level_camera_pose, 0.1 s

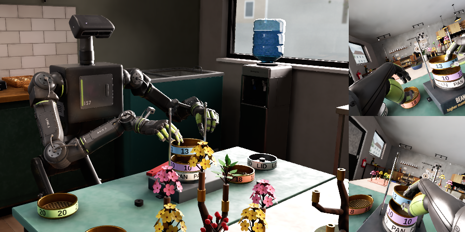R 16 427 1457, 71 67 -22, 42 -65 -63, 3, tips 16 36 124, 23 57 126, 6 52 124, -10 43 56, -22 42 51. L 134 423 1613, 8 71 -70, -50 64 59, 27, tips 15 -26 125, 24 -67 125, 6 -68 126, -10 -40 66, -21 -39 60. Base. Camera 587, 0 22 98, 100 -1 0
R504607614571567478542435437003t500500500i500500500m500500500r500500500l500500500 L534606653508571430450564559027t500500500i500500500m500500500r500500500l500500500 B500500500

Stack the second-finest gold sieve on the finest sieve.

R504610614570569480543438435000t501513496i499494497m500495497
